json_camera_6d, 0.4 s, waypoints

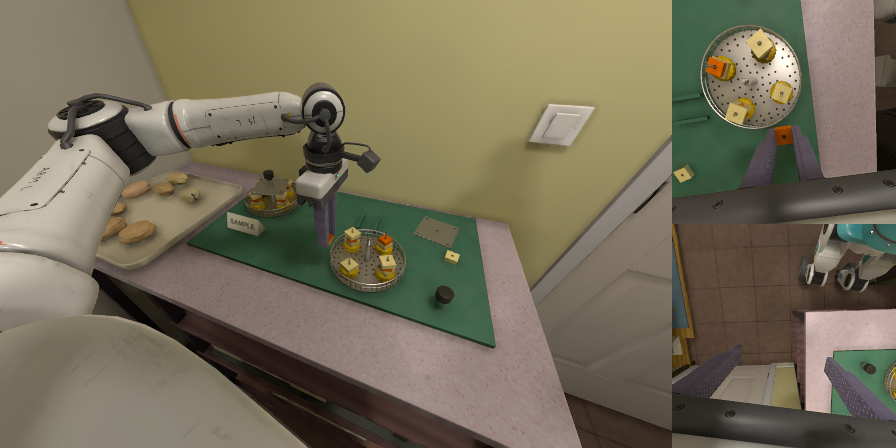R 428 107 137, 0 78 63, -85 -33 41, 128. L -21 27 500, 0 78 63, -38 58 -72, 24. Base. Head 32 39. Camera 432, 0 -78 -63
{"right": {"position": [0.428, 0.107, 0.137], "rotation": [-0.522, 0.536, -0.663, -0.853, -0.327, 0.407], "gripper": 0.128}, "left": {"position": [-0.021, 0.027, 0.500], "rotation": [0.926, 0.241, -0.290, -0.377, 0.583, -0.719], "gripper": 0.024}, "base": [0.000, 0.000, 0.000], "head": [0.550, 0.682]}

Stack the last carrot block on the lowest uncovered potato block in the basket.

{"right": {"position": [0.428, 0.107, 0.137], "rotation": [-0.522, 0.536, -0.663, -0.853, -0.328, 0.406], "gripper": 0.128}, "left": {"position": [0.030, 0.040, 0.478], "rotation": [0.923, 0.242, -0.300, -0.386, 0.584, -0.714], "gripper": 0.020}, "base": [0.000, 0.000, 0.000], "head": [0.550, 0.682]}
